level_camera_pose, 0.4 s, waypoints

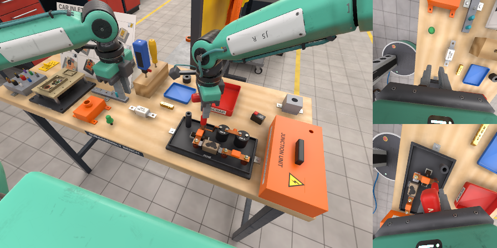R 60 423 404, 1 100 0, -14 1 99, 21. L -195 377 441, 0 100 0, 38 0 92, 18. Base. Camera 546, 0 77 64, 100 0 0
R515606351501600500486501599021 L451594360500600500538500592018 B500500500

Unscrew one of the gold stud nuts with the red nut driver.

R515606351500600499411501545000
